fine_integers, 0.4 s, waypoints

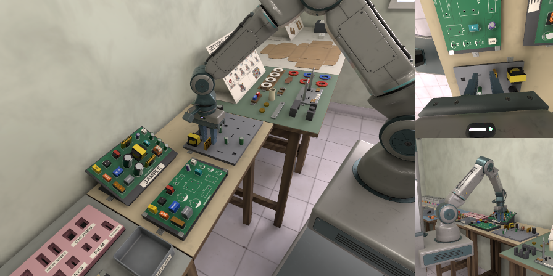R 556 177 888, 0 0 -100, 98 21 0, 26. Base. Camera 99 608 1398, 57 -53 -63, -73 -68 -9
55609,17723,88793,-19724,-24449,-32,2635,0,0,0

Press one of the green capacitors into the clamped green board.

55285,9818,88298,-19733,-24445,-3,2635,0,0,1
